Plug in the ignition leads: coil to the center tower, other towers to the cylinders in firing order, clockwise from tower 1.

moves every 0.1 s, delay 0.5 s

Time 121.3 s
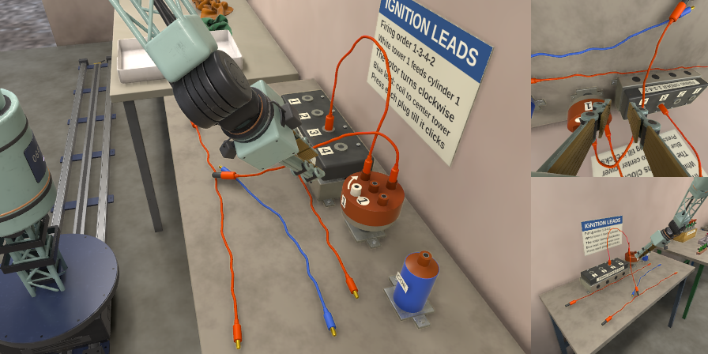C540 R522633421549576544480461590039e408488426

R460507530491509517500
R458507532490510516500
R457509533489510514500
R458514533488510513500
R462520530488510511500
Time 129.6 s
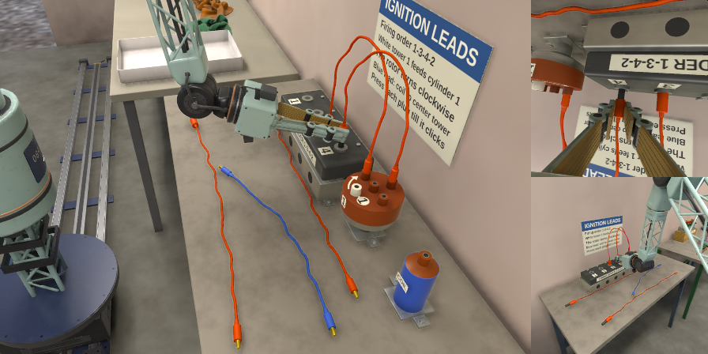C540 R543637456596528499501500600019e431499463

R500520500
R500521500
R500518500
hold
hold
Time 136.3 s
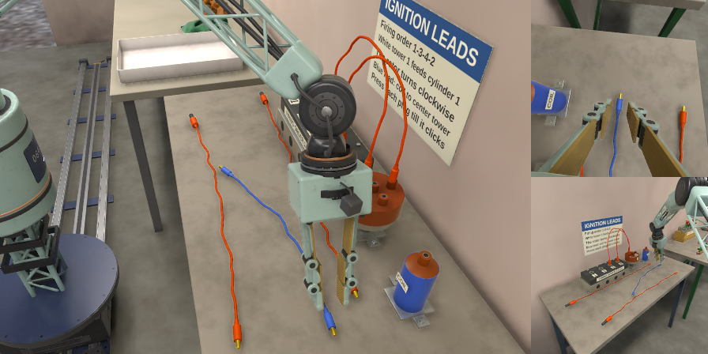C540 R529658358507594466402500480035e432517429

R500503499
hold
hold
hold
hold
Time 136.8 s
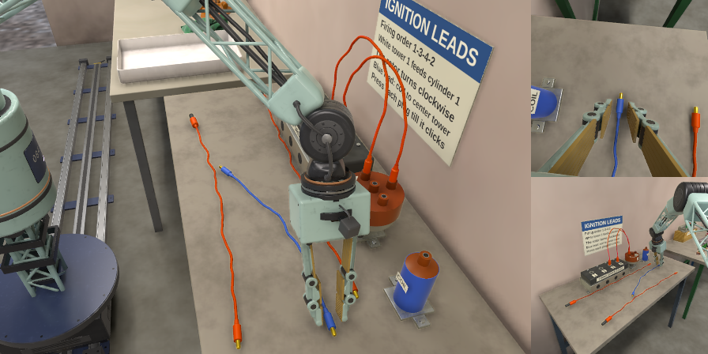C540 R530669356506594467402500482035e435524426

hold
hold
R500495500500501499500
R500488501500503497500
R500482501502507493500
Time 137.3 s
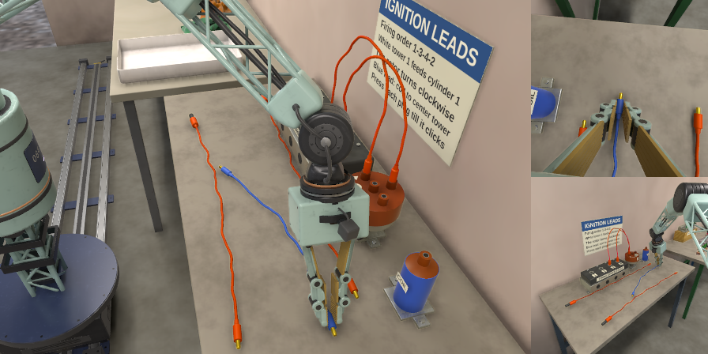C540 R530670356507594467402501481014e435524426

R500481501504511489500
R500482501505513488500
R500481502505513487500
R501482502505513488500
R501481502505513488500
R502481502505513487500
R502482503506513487500
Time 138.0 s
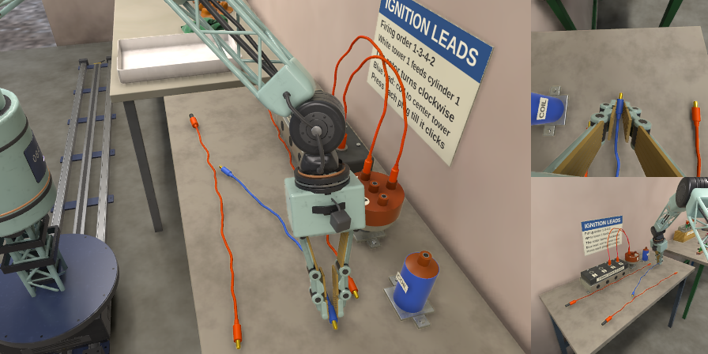C540 R530663356513594467401510492014e431517427

R503482503506513487500
R503483503506513488500
R504482503506513488500
R505482503506512488500
R506483504506512487500
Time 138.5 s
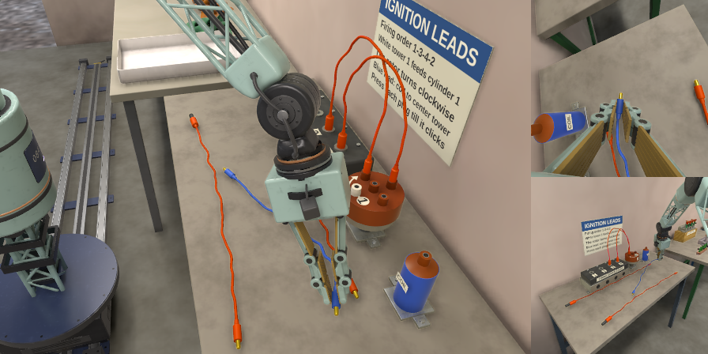C540 R530653357527592470407533518014e423506427

R506482505506513487500
R507483506507512487500
R508484506506511487500
R508485505506511486500
R509486506506511486500
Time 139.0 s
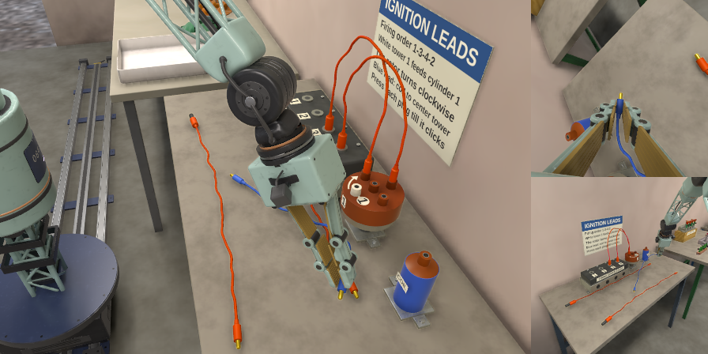C540 R532644359540587471425550543014e417497428

R510487506506510485500
R511487508506509485500
R511487508507509485500
R511488507509509486500
R513489508509508486500
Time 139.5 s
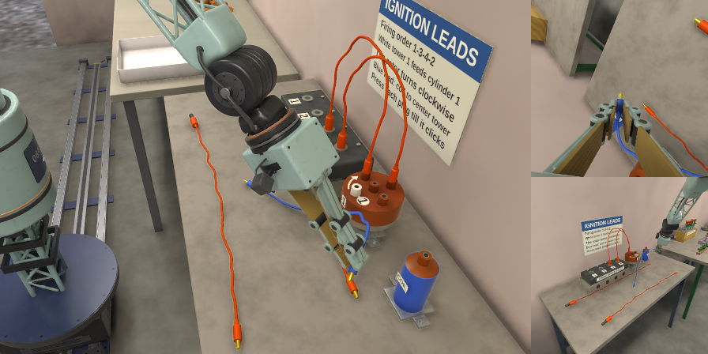C540 R536635362554578469450559564014e412491430

R514489506510508486500
R515490505511508486500
R515492505511507486500
R516494505511506486500
R517495504512506486500
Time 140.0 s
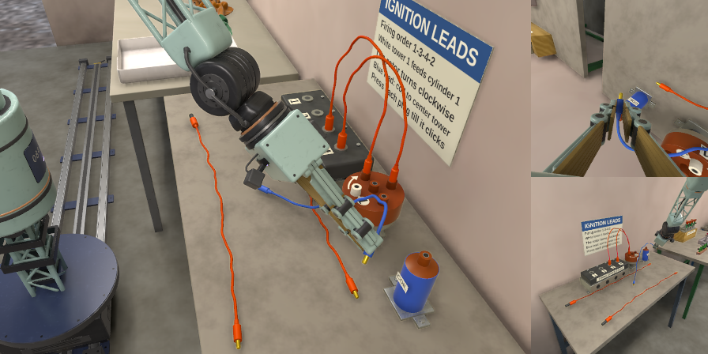C540 R541628364566567467477560577014e411488432

R518497502513506487500
R518500500513505487500
R517503499513504487500
R517504498514504487500
R516506498514504487500
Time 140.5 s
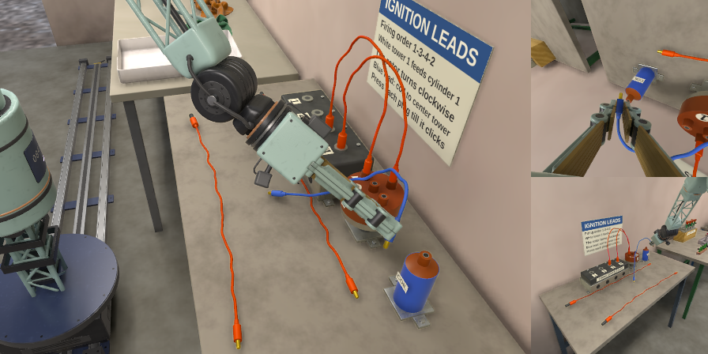C540 R550623368578555468505544590014e413490432

R515509497513503488500
R514509496509502491500
R512508496505501495500
R507505498502500498500
hold
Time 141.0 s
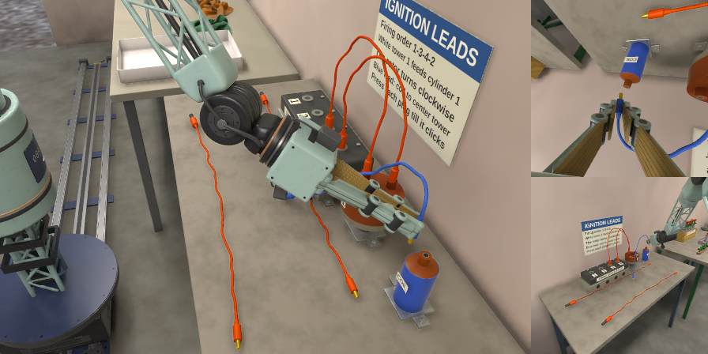C540 R559623368586543472522517596014e418498428

hold
hold
R500504501
R500507501
R500509500
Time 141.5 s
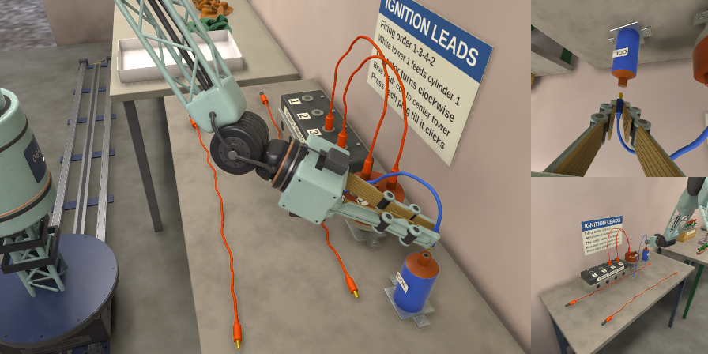C540 R566627366590536475527500596014e423507424

R500508500
R500507500
R500506500
R500505500
R500504500
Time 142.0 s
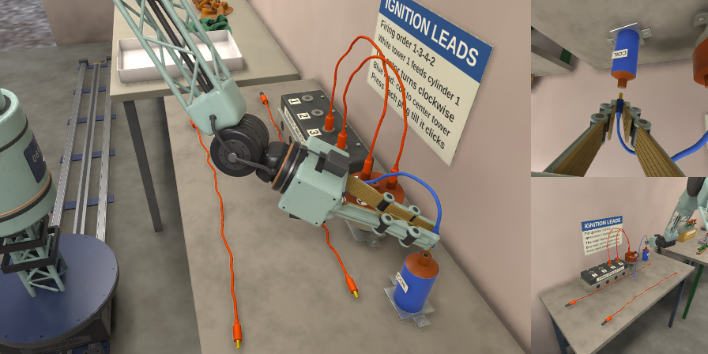C540 R566628367590536475527500596014e423508424

hold
R500502500
hold
hold
R500507500
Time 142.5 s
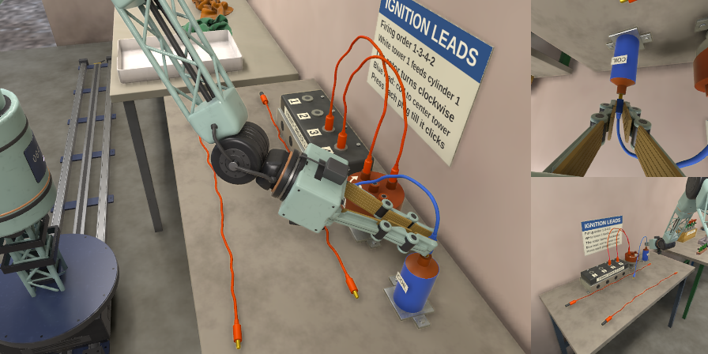C540 R566632367590535475527500596014e425510423

R500512500
R500515500
R499517500
R499522500
R499525501
R499522501
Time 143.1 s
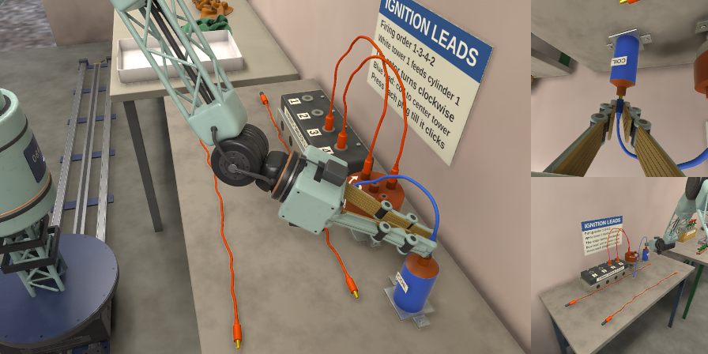C540 R566633367590535475526500596014e425511423

R500520501
hold
hold
R500511500
R501503500
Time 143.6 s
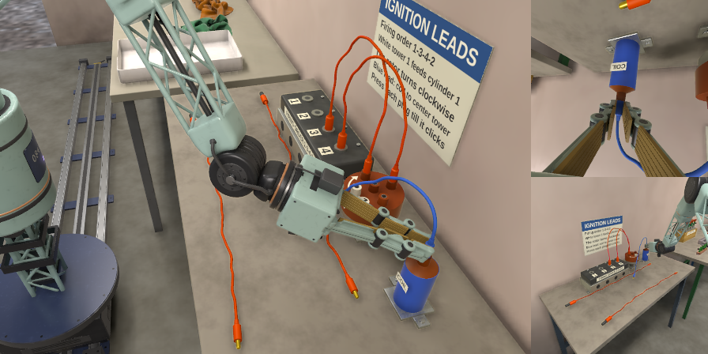C540 R566636366592532475526500596015e427514421

R501499500
R501497501
R500496501
hold
R501496500
R501496500500500499500
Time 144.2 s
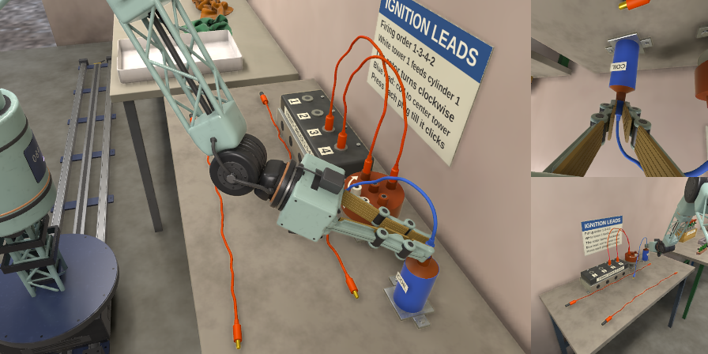C540 R566636366591534476526500597014e426513422

hold
hold
R501498500501499499512
R500500500
hold
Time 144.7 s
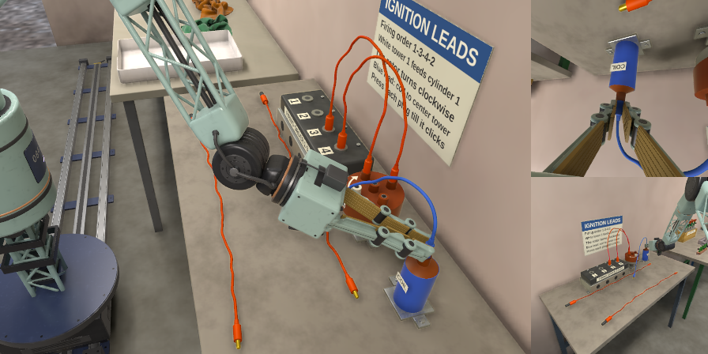C540 R566636366590537476526500597014e425512422

R498501501
R493499502500500500500
R486496504500501502500
R474493507503502505500
R463491511506504507507
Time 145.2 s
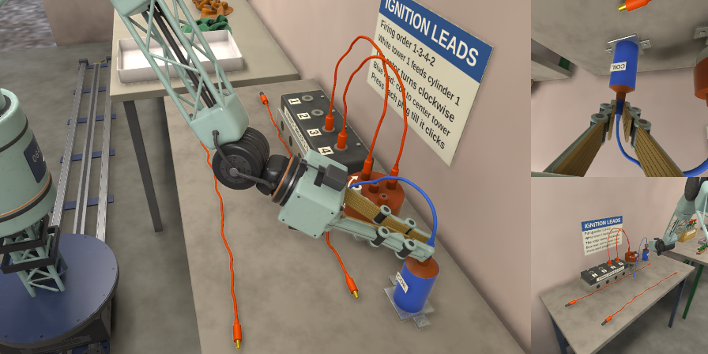C540 R566635367590536475527500596017e426512422

R453490515508506511500
R450492519510507514500
R448495522511508515500
R448499523511508516500
R449502525511508516500
